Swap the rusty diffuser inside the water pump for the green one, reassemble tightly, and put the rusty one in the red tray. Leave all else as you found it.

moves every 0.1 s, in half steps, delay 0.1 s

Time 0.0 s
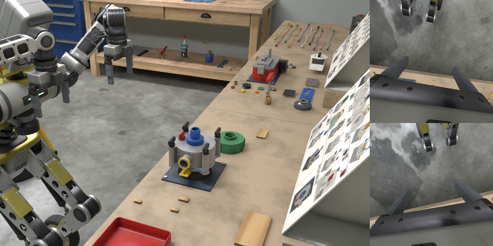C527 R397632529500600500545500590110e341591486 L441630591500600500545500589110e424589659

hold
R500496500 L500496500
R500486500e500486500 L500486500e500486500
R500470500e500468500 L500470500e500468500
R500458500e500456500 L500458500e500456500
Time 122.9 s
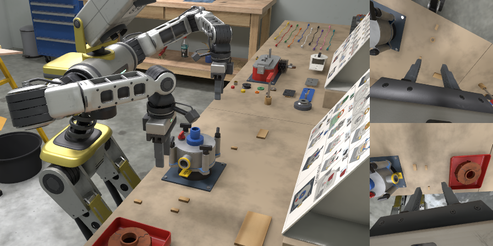C527 R484641468501600500477500403050e420587433 L529641573500600500523500597050e511588643

done
